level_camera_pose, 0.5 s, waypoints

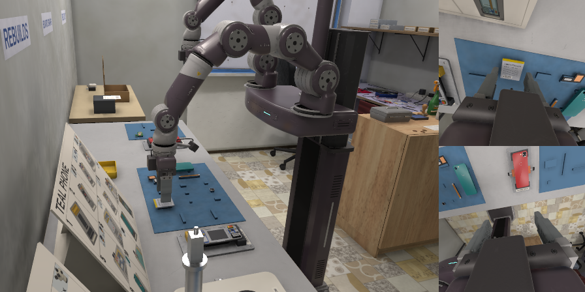R -99 250 1361, 0 100 0, -32 0 95, 94. L -131 490 894, -1 100 -1, -32 0 95, 57. Base. Camera 534, 2 35 94, 100 -6 0
R475563590500600500468500595094 L467623473499600499468500595057 B500500500

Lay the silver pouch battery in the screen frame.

L467628473500600499468501595057
